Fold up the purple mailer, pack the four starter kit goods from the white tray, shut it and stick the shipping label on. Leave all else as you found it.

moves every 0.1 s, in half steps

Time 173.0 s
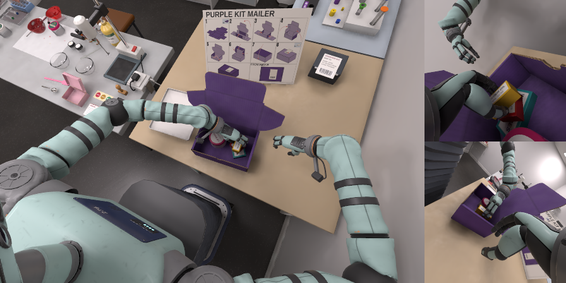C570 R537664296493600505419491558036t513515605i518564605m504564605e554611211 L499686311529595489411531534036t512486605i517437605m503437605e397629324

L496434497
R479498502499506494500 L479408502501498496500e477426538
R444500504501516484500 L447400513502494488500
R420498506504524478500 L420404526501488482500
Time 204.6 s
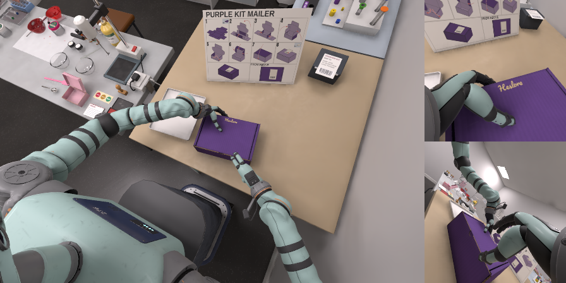C570 R497666284472581551462441571056t513505605i518574605m503574605e538635176 L484684333553566447473454416076t514503604i517415605m503415605e381642319

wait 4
Lt495499500
R496498499
hold
hold
Lt494499499
hold
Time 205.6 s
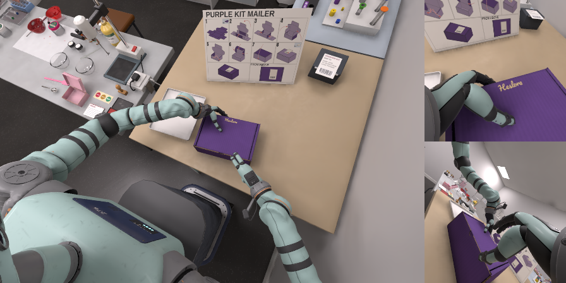C570 R497666284472581551461441571056t513505605i518574605m504574605e538635176 L484684333553566447473453416076t514503604i517415605m503415605e381642319

hold
hold
hold
hold
hold
hold
Lt494498500
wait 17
Lt493499500
hold
hold
hold
hold
hold
hold
Lt494498499
hold
hold
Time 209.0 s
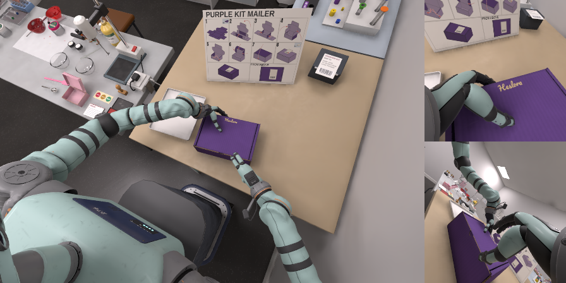C570 R497666284472581551461441571056t513505605i518574605m504574605e538635176 L484683333554566447473453416076t513503604i517415605m503415605e381642319

hold
Lt496499500
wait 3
Lt497499500
hold
Lt497499500
hold
hold
Lt497499500
R498496500m500499500 Lt498498501i500501500m500502500
R500478502t500506500i500494500m500493500 L498480502t500490501i500507500m500507500
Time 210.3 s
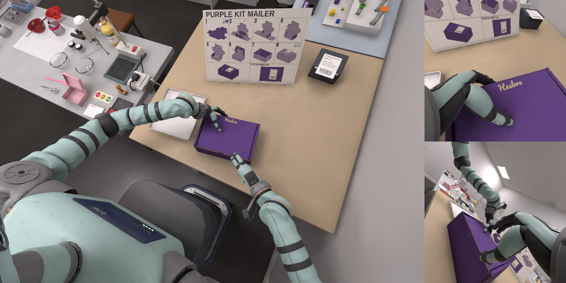C570 R497666284472581551461441571056t513505605i518574605m504574605e538635176 L484684333553566447473454416076t512503604i517415605m503415605e381642319

R501452506t500511500i500489500m500488500 L497450506502504500500t500486501i500512500m500513500
R517428528494500497500t500511500i500489500m500488500 L487420514512518500500t501489500i500511500m500513500
R543416557489498496500t500509500i500495500m500495500 L473400524524536500500t501491500i500511500m500498501
R557414575485500493500t500503500i500495500m500496500e551446587 L464396530532548502500t500490499i500511500m500493500
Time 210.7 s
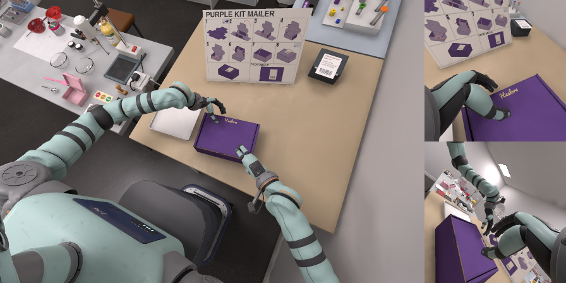C570 R502653291473584547460446574034t513516605i518563606m504562605e545627184 L481668336546571447462462416050t513490605i517428605m503426605e379634325

R565416581481504491500t500499500i500498500m500499500e542446591 L459396533536550504500t500489500i500511500
R567420579479506490500t500506499i500494499m500496499 L453396534536548504500t500494500i500508500m500500499
R569424580481508491500t500501500i500499500m500499500 L447396535538548503500t501493499i500505499m500508500
R571426578481512491500t500501500 L441398534540548503500t500499500i500503500m500503500
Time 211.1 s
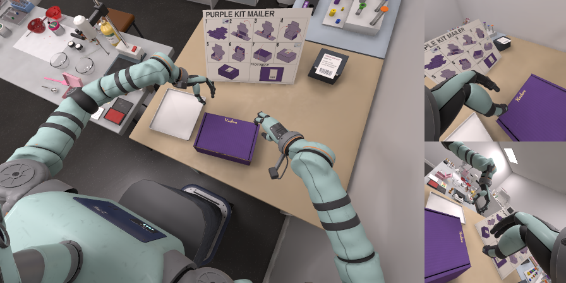C570 R518636309480592535460460582026t513520604i518559605m504559605e553614205 L471646344525587457433483428038t513480605i517439605m503421605e372619332

R571426578479514490500t500499500i500501500 L439400534540548503500t500499500i500503500m500506500
R573426578478516488500 L435400535540548503500m500509500
R576426577476518487500 L432400537542546504500m500512500
R574426576476520487500 L428400536544546504500m500512500e465458502
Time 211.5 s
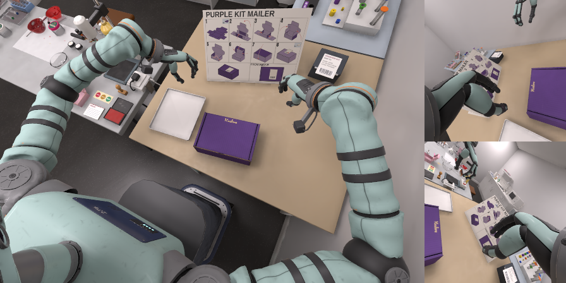C570 R536620326490598519467479592028t513519604i518559605m504560605e553602227 L457625353511597480411501454030t513480605i517442605m503431605e363606335

R572428574476520486500 L427400533544546504500m500509500
R550448550484516489500 L447428523532532502500t501490497i500507498m500501499
R517478517 L478470508t500499500i501500500m500502500
L496492497502502500500t500499500i500501500
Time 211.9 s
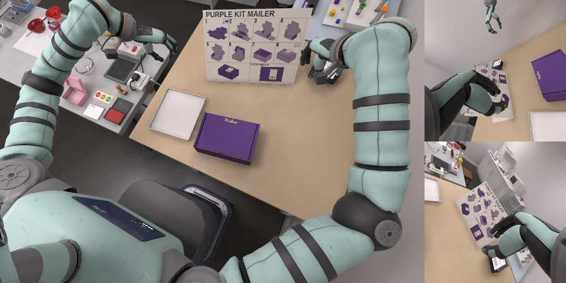C570 R546610337498600507477493597028t513519604i518559605m504560605e548591242 L446611359507600501403508477020t513475603i517446604m503438605e357600335

R501500496500500498500 Lt500494498i500504499m500505499
Lt500503500i500498500m500502500
Lm500502501
Lm500501501
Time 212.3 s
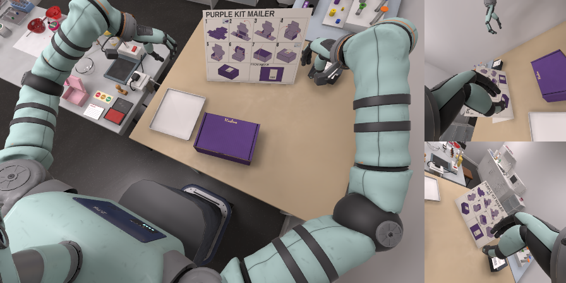C570 R547610336498600507477493597028t513519604i518559605m504560605e548591243 L446611359507600501403507477021t513476604i518444605m503441605e357600335

R498500500 L498500500
R498506498e499514506 L498506500t500501501e502504502
R498518498e501528508 L500516498e499508504
R500528500e503538509 L500528498e499520508
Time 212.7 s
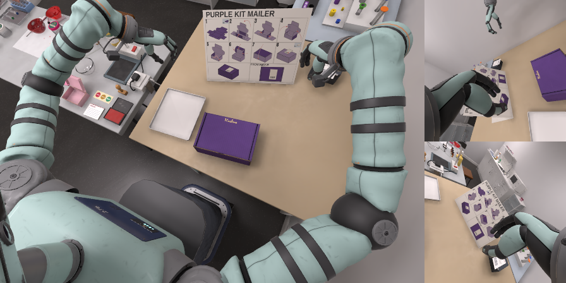C570 R547612337499600507476493597028t513519604i518559605m504560605e548594243 L446613359507600501403507477024t513479605i518442605m503442606e357601335

R500536500e506546509 L500536500e498530510
R498546500e509554508 L500544500e498538510
R500552500500500500500e507556505 L498550500500500500500e496540509
R498544498e507550505 L498544498e496538509
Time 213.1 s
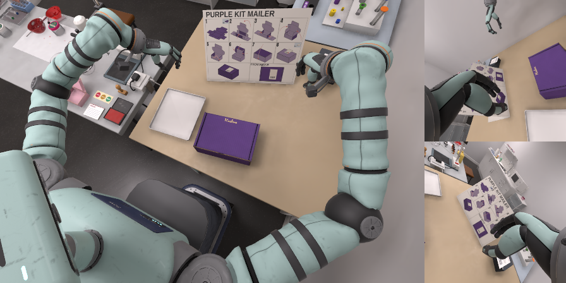C570 R547624337499600507476493597028t513519604i518559605m504560605e550606243 L446624360507600501403507477024t513479605i518442605m503442606e355609337

R497536495e509544506 L496538497e500536510
R498536498500500500500e509544508 L498536498e500536510
R498538498e509546508 L498538498e502538513
R498538498e509548508 L498540500498500502500e502540513
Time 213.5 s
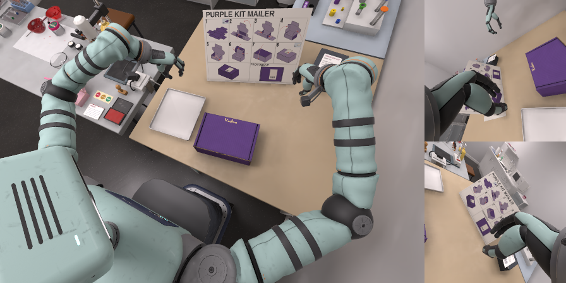C570 R547633337499600507477493597028t513519604i518559605m504560605e552616243 L446634360507600501403507477024t513479605i518442605m503442606e354617339

R500536500e509544508 L500536500e502538513
R500534498e509542508 L498532498e500536512
R496534497e509544508 L498534498e500538512
R498534498e509542508 L498534498e500538512
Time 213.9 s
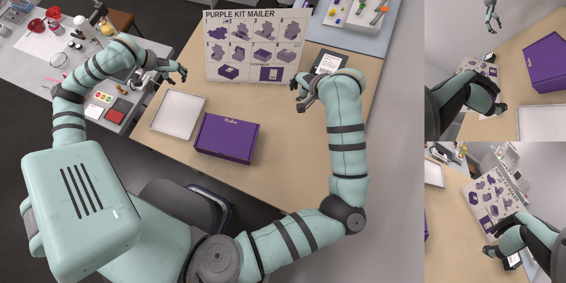C570 R547642337498600507477493597028t513519604i518559605m504560605e555626244 L446643360506600500403506477024t513479605i518442605m503442606e353625341

R498532498e509540508 L498532498e500538512
R498532498e509542508 L498534498e500538512
R498534498e511542508 L498534498e500536512
R498534498e511542508 L498532498e499538514
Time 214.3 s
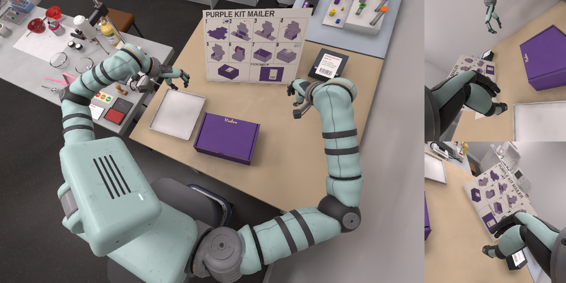C570 R547651337499600507476493597028t513519604i518559605m504560605e558635244 L446651360506600500403506477024t513479605i518442605m503442606e353633344

R499534496e511544508 L498534498e499540514
R498532498e511544508 L498534498e499538514
R498530498e511542508 L498532498e499538514
R497528495e511542508 L499528496502500498500e501538514
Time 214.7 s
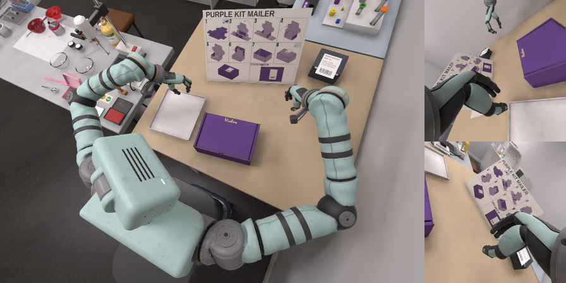C570 R547659337499600507477493597028t513519604i518559605m504560605e560644245 L446659360506600500403506477024t513479605i518442605m503442606e352641346

R497518495e511536508 L497520495e501532514
R497506495e507524507 L497510495e502520511
R497498495502500500500 L497498495
R497492495
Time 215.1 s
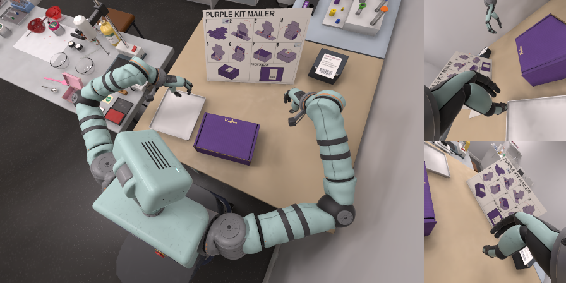C570 R547661337499600507477492597028t513519604i518559605m504560605e562649245 L446662359507600501403507476024t513479605i518442605m503442606e351645348

hold
hold
R502504500
R505504505500506498500
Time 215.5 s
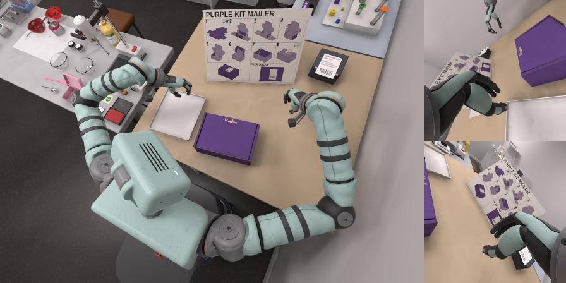C570 R547661336498600508477492597028t513519604i518559605m504560605e562649245 L446662359507600501403507477024t513479605i518442605m503442606e351645348

R527514529507532493500
R551528556517558487500
R563536568523568484500
R567540569532568481500
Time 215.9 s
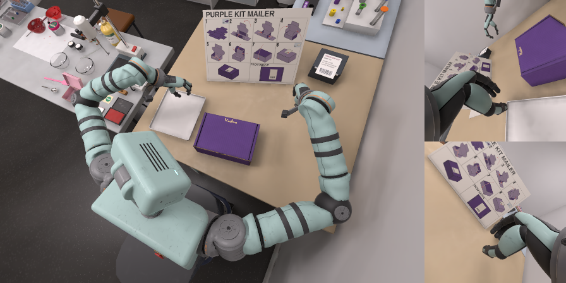C570 R557667347511598516512483598028t513519604i518560605m504560605e561651248 L446662359507600501403507477024t513479605i518442605m503442606e351645348

R567542565540562479500
R568542563547556476500
R569542559554548473500
R568542553560536470500
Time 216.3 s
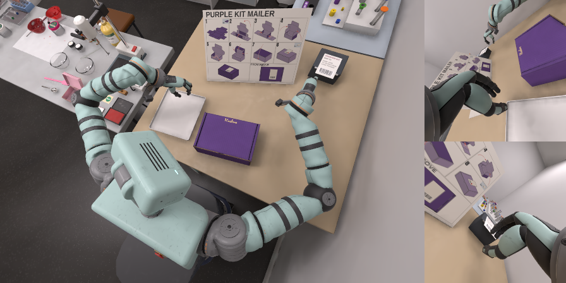C570 R574676363537585538544448573028t513519604i518560605m504560605e558664256 L446662359507600501403507477024t513479605i518442605m503442606e351645348

R569540547565516469500
R564534542560494470500e471570515
R547528531540478481500e481538513
R531518522518472491500
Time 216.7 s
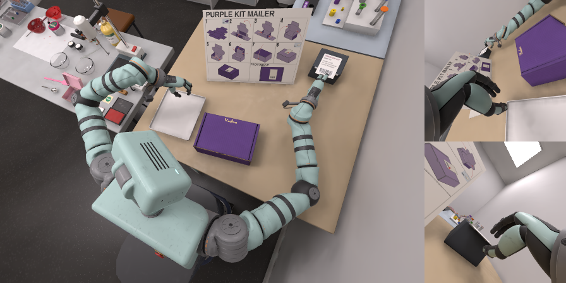C570 R588682373549556567532417545028t513519604i518560605m504560605e553678259 L446662359507600501403507477024t513479605i518442605m503442606e351645348

R517506509505482497500
hold
hold
hold
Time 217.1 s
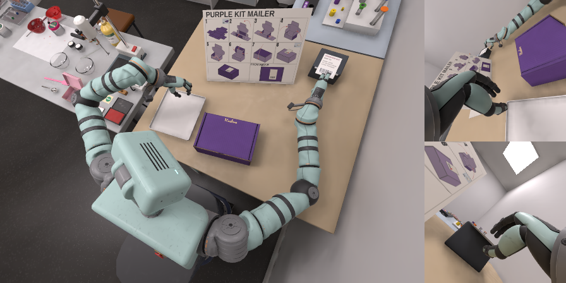C570 R590683375544554572528416546028t513519604i518560605m504560605e553678259 L446662359507600501403507477024t513479605i518442605m503442606e351645348

hold
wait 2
R499494496
hold
R500496498
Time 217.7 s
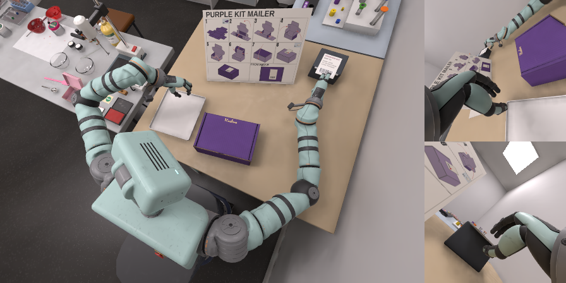C570 R590683375544554572528416546028t513519604i518560605m504560605e553678259 L446662359507600501403507477024t513479605i518442605m503442606e351645348

hold
hold
R509496516502498498500
R520496534504496499500
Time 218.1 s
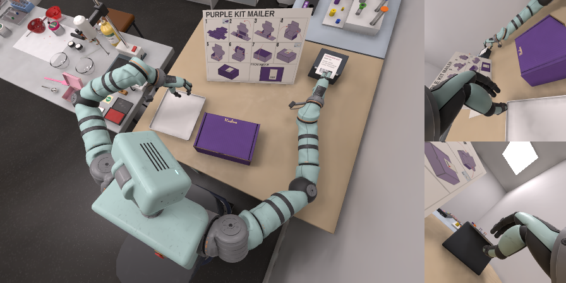C570 R592683378544552573527415545028t513519604i518560605m504560605e551678261 L446662359507600501403507477024t513479605i518442605m503442606e351645348

R517500531
R509498520
R508494514
R506494509
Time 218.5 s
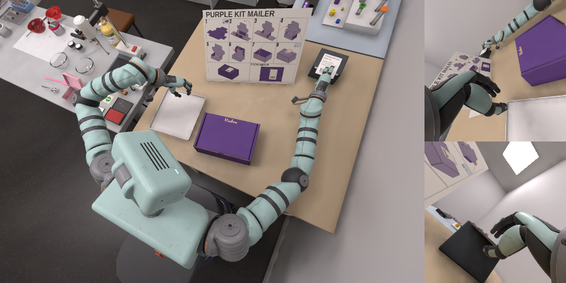C570 R595684383543552573526415545028t513519604i518560605m504560605e546678270 L446662359507600501403507477024t513479605i518442605m503442606e351645348

R501496504
hold
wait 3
Rt500503500i500498500m500497500
Rt500505500i500496500m500495500
